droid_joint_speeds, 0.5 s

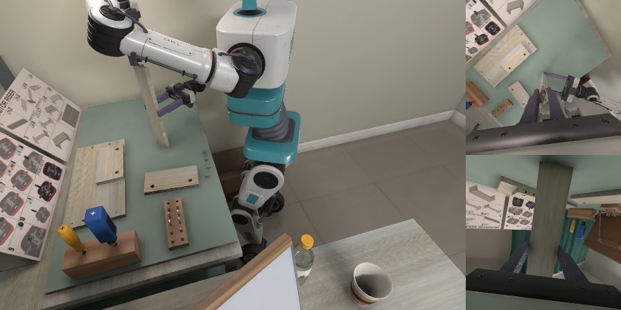R joints 18 29 -53 109 -87 12 119, 433 98 958, 42 91 0, -91 42 0, 70. L joints 118 25 -91 86 115 -102 64, 449 97 1159, 0 0 -100, 0 -100 0, 20. Torso joints 383. Base. Camera -105 863 1534, 20 -69 -69, -97 -25 -4

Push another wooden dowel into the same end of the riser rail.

[0.00, 0.00, 0.00, 0.00, 0.00, 0.00, 0.00, 0.53, 0.06, -0.02, 0.04, -0.09, 0.04, -0.09, -0.04, 0.84, 0.000, 0.000, 0.000, 0.000]
